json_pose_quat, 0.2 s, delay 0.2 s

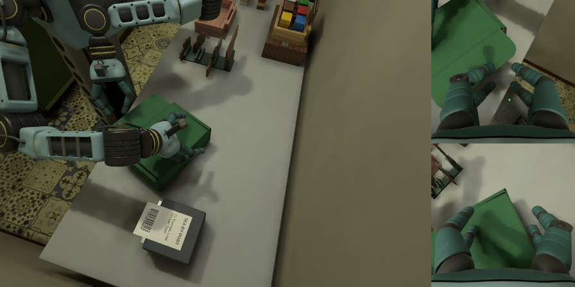R 523 -126 88, 8 74 -67, 89 -36 -29, 94, tips 19 -55 131, 19 55 131, -19 55 131, -19 -55 131. L 321 -189 101, 46 -40 -79, -65 -76 0, 26, tips 19 21 132, 19 -21 131, -19 -21 131, -19 21 131. Base. Camera 761 -371 653, -25 43 -87, 79 61 7
{"right": {"position": [0.523, -0.126, 0.088], "rotation": [0.326, -0.788, -0.463, -0.242], "gripper": 0.094, "thumb": [0.019, -0.055, 0.131], "index": [0.019, 0.055, 0.131], "middle": [-0.019, 0.055, 0.131], "ring": [-0.019, -0.055, 0.131]}, "left": {"position": [0.321, -0.189, 0.101], "rotation": [0.111, 0.888, -0.331, 0.301], "gripper": 0.026, "thumb": [0.019, 0.021, 0.132], "index": [0.019, -0.021, 0.131], "middle": [-0.019, -0.021, 0.131], "ring": [-0.019, 0.021, 0.131]}, "base": [0.000, 0.000, 0.000]}

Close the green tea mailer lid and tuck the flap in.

{"right": {"position": [0.525, -0.124, 0.089], "rotation": [0.334, -0.799, -0.442, -0.234], "gripper": 0.095, "index": [0.019, 0.056, 0.130], "ring": [-0.019, -0.056, 0.131]}, "left": {"position": [0.327, -0.189, 0.069], "rotation": [0.112, 0.886, -0.336, 0.300]}}
